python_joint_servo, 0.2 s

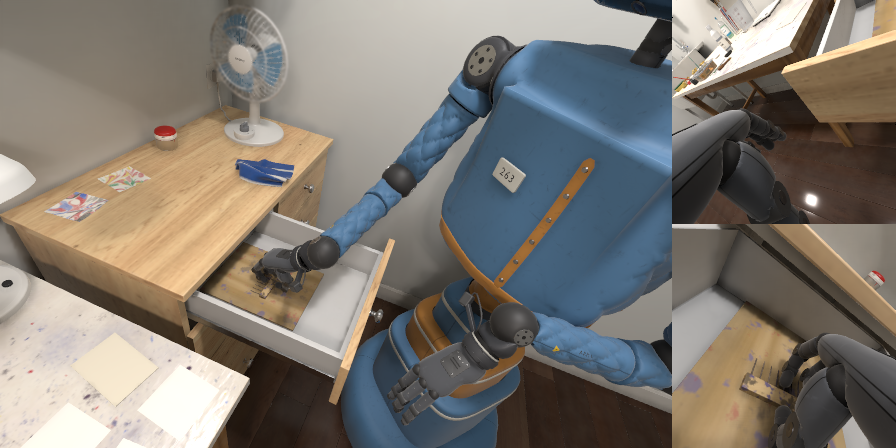R joints 22 11 -34 71 -25 -78 91, 517 -263 662, 6 -8 -99, 57 -81 10, 11, tips 16 26 107, 25 63 109, 6 45 64, -14 42 57. L joints -13 13 -30 122 -18 -69 34, 337 133 739, 0 0 -100, -100 0 0, 96, tips 17 13 122, 29 -106 123, 6 -107 125, -18 -107 121. Torso joints 376. Camera 702 289 1366, -41 -66 -63, -90 41 16
right.servo_j([0.386, 0.191, -0.592, 1.237, -0.434, -1.359, 1.591])
right.gripper.move(0.011)
right.move_thumb(0.016, 0.026, 0.107)
right.move_index(0.025, 0.063, 0.109)
right.move_middle(0.006, 0.045, 0.064)
right.move_ring(-0.014, 0.042, 0.057)
left.servo_j([-0.227, 0.224, -0.516, 2.128, -0.317, -1.207, 0.598])
left.gripper.move(0.096)
left.move_thumb(0.017, 0.013, 0.122)
left.move_index(0.029, -0.106, 0.123)
left.move_middle(0.006, -0.107, 0.125)
left.move_ring(-0.018, -0.107, 0.121)
torso.move(0.376)

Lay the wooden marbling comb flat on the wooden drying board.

right.gripper.move(0.024)
right.move_thumb(0.016, 0.019, 0.108)
right.move_index(0.026, 0.072, 0.109)
right.move_middle(0.006, 0.045, 0.070)
right.move_ring(-0.014, 0.041, 0.061)
